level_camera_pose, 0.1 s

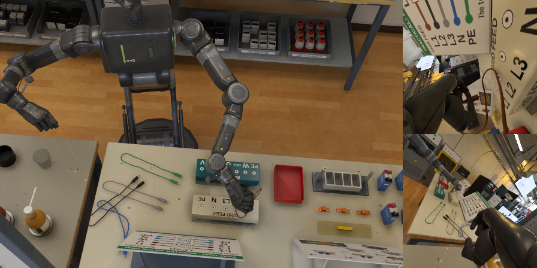R -571 1464 939, 36 91 -21, 79 -42 -45, 10, tips 17 29 106, 17 65 108, 7 43 74, -10 40 66, -21 39 60. L 223 1594 676, 89 43 -12, 12 4 99, 1, tips 18 -35 106, 18 -57 108, 6 -45 62, -10 -43 56, -22 -42 51. Base. Camera 1716, 1 85 53, 100 -1 0
R357866485536591479579458455010t500500500i500500500m500500500r500500500l500500500 L556898419589543488512504599001t500500500i500500500m500500500r500500500l500500500 B500500500

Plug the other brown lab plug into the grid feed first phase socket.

R357866485537591479579458455010 L556900419589543488512504599000t500494497i501506496m500501501r500501500
